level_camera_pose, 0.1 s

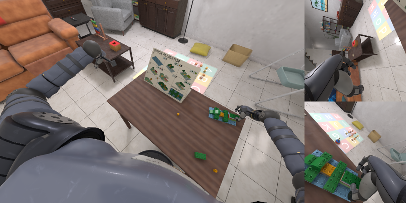R 605 678 313, -8 100 0, 37 3 93, 26, tips 15 18 108, 16 74 109, 6 44 64, -10 42 56, -22 41 52. L -350 429 567, -57 82 11, -19 0 -98, 34, tips 15 -13 124, 15 -80 125, 6 -44 74, -10 -40 66, -21 -39 59. Base. Camera 730, 0 84 54, 100 0 0
R651669328492600500537503593026t500500500i500500500m500500500r500500500l500500500 L412607392443582511481500402034t500500500i500500500m500500500r500500500l500500500 B500500500

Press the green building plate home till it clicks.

R653667333501599510536490593035t498494504i499508505m500498508r500498507l501498506 Ll499500500
